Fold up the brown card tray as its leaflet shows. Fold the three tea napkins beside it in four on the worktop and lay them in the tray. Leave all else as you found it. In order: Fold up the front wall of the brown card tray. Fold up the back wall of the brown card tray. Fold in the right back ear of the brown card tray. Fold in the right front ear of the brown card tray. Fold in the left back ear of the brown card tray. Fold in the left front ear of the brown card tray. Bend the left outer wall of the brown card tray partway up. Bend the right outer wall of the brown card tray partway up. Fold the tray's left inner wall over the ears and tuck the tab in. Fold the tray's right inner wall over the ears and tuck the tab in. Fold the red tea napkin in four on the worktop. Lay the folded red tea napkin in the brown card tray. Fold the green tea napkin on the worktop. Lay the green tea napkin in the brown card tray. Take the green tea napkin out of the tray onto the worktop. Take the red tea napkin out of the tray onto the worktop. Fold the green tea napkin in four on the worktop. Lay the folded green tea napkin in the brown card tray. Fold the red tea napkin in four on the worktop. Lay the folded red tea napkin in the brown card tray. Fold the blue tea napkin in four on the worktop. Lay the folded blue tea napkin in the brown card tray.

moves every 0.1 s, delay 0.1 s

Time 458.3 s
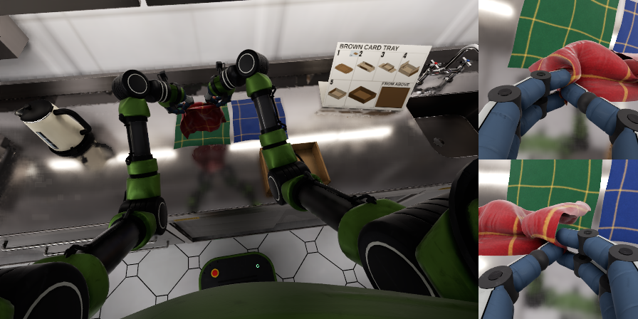C561 R481651396475591533594515529000t500497644i512507645m488504647e536638308 L449652389503592540596487523000t500511642i512503645m488501645e440644287

R496479507503501500500 L493480513503503500500
R496481506503501500500 L494482511503503500500
R497486504 L496486508
hold
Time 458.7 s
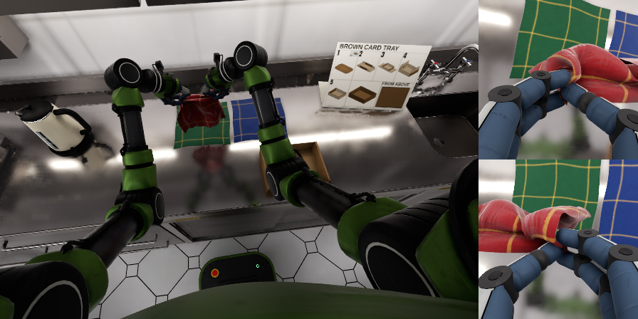C561 R479645399476590536595514528000t500497644i512507645m488504647e535636310 L447646393504590542597486519000t500511642i512503645m488501645e438640292

hold
hold
hold
hold
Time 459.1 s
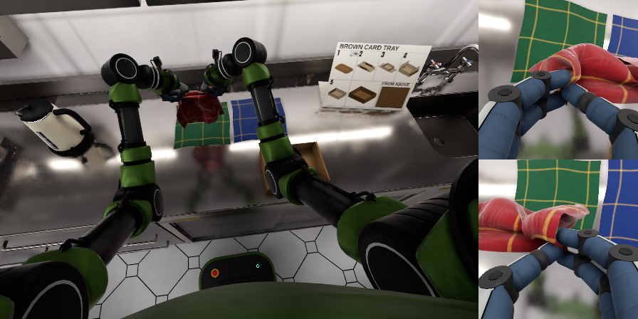C561 R479640396476590537595514527000t500497644i512507645m488504647e534632307 L446641391505590543598486517000t500511642i512503645m488501645e437636289

hold
hold
hold
hold
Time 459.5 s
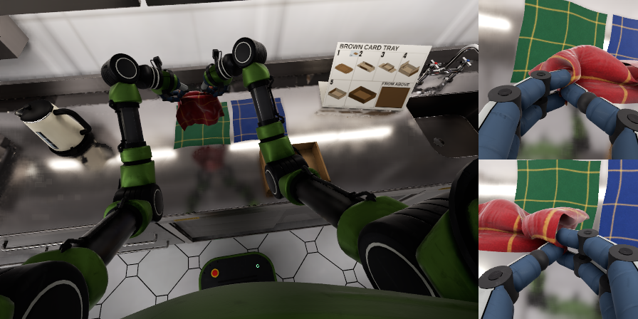C561 R479643400476590537595514528000t500497644i512507645m488504647e535635311 L446644395505590543597486518000t500511642i512503645m488501645e437639293

hold
hold
hold
hold
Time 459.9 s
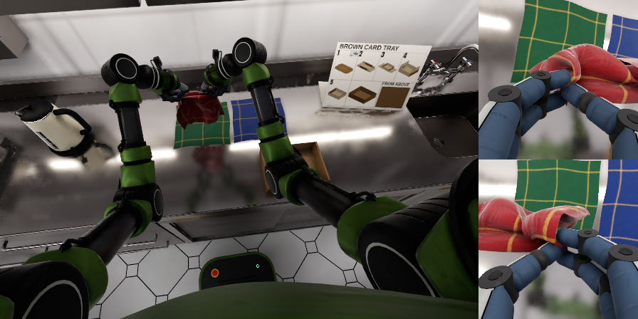C561 R479640396476590537595514527000t500497644i512507645m488504647e534632307 L446641391505590543598486517000t500511642i512503645m488501645e437636289

hold
R501506499500501500500 L500505499
R501512499 L500511499500500501500
R501518498499502499500 L500517498499500501500
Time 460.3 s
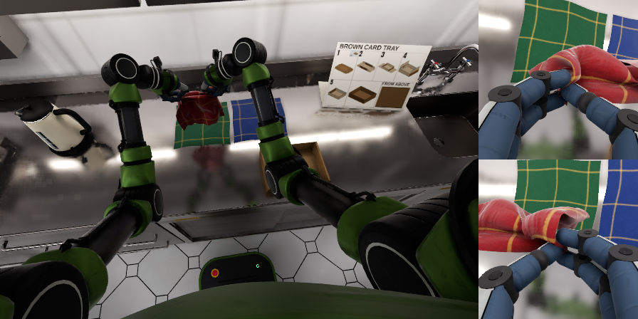C561 R479640396476590537595514527000t500497644i512507645m488504647e534632307 L446641391505590543598486517000t500511642i512503645m488501645e437636289

R501520498 L500519498
R500521497498501499500 L500519498
R501522497498501499500 L500520498499500500500
R501522497 L500521497498500500500
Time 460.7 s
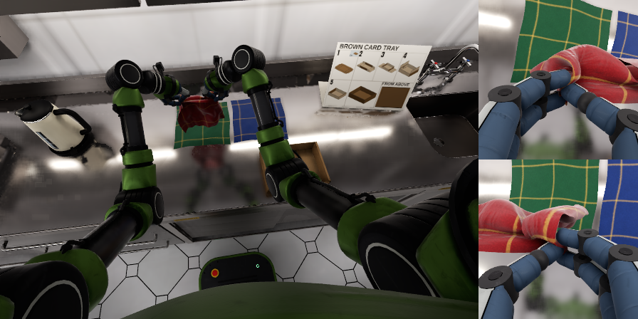C561 R479649400478590536596513526000t500497644i512507645m488504647e535637309 L446650394504590542598487518000t500511642i512503645m488501645e438641291

R501522497499501499500 L500521497
R501523497498501499500 L500521497498501501500
R501523496498501499500 L501522496498501501500
R501524494497501499500 L501523494497501501500
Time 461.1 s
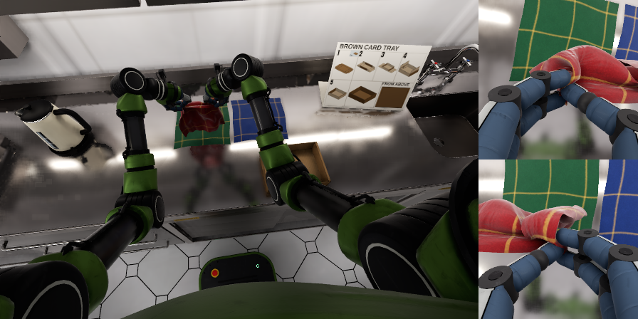C561 R479653395479591535596513524000t500497644i512507645m488504647e535635303 L446653390504591541598488517000t500511642i512503645m488501645e437639285

R502525491497500499500 L502524491497500500500
R502525487497500498500 L502525487497500500500
R503525483497499498500 L503525483496500500500
R504525478497499498500 L504525478496501500500
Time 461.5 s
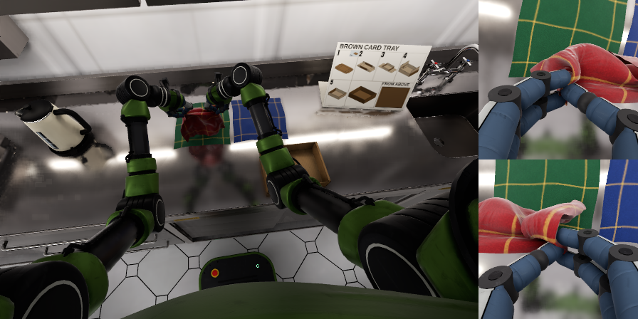C561 R480661393480593532596512523000t500497644i512507645m488504647e535637301 L446661388504593538598489517000t500511642i512503645m488501645e438640283

R504526474496499498500 L504526474496501500500
R505526470496500498500 L505527471495501500500
R505527468495500498500 L505528468495500500500
R505528467495500498500 L505528467495500500500
